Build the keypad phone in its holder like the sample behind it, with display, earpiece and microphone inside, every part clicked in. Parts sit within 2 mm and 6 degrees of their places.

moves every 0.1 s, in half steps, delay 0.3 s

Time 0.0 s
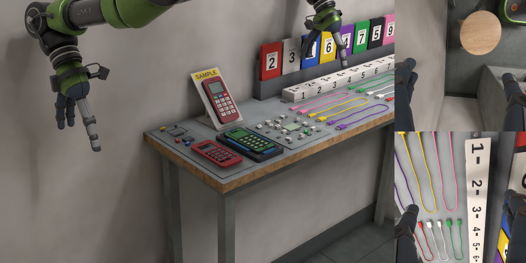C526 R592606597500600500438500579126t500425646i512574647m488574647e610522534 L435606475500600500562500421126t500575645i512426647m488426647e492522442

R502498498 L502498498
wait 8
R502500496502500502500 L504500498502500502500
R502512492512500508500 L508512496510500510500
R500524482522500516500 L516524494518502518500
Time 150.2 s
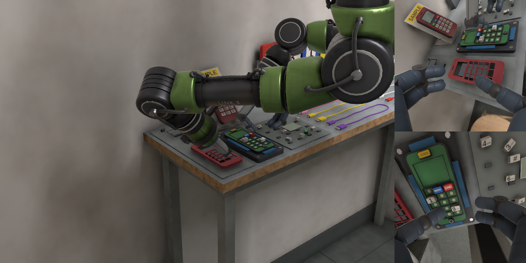C526 R536626515500600500589500545040t500471629i512528631m488528631e633557498 L503615490518552584568555451040t500529630i512472631m488472631e560557425

R502520498
R502526500
R504530500
R506530502t500498502
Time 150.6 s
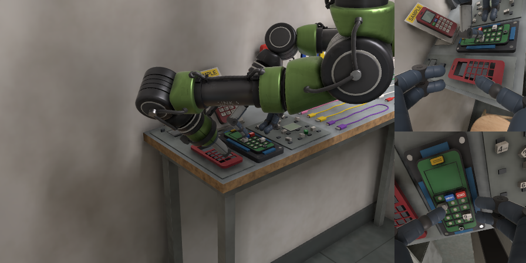C526 R532629515500600500589500545040t500471629i512528631m488528631e629557499 L503615490518552584568555451040t500529630i512472631m488472631e560557425

Rt500496504
hold
Rt500494506
Rt500493507
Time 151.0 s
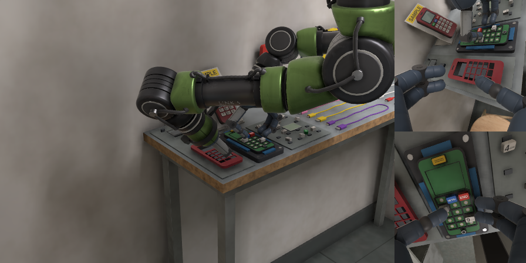C526 R531631515498600500589502545036t500475626i512528631m488528631e628556499 L503615490518551584568555451040t500529630i512472631m488472631e560557425

R510520502t500492508
R510502502t500491508
R508484502
R504476500t500491507
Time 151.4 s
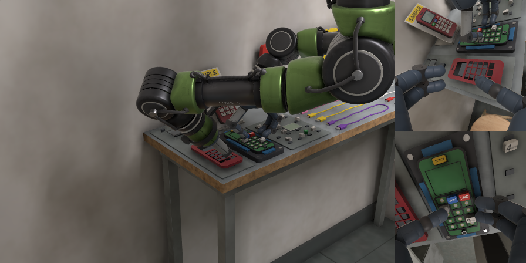C526 R531631515497600500589503545036t500475626i512528631m488528631e628556499 L503615490518552584568555451040t500529630i512472631m488472631e560557425

R498472498t500493504
Rt500500499
Rt500505496
R502494498t500505496
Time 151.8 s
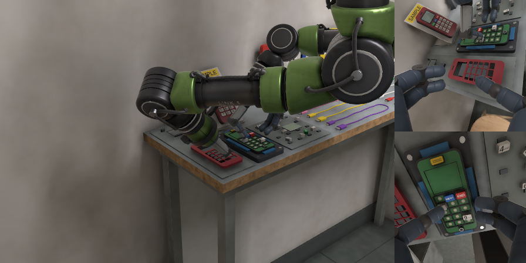C526 R532629515499600500589501545044t500467633i512528631m488528631e629557499 L503615490518552584568555451040t500529630i512472631m488472631e560557425

Rt500503497
hold
R502500500
hold
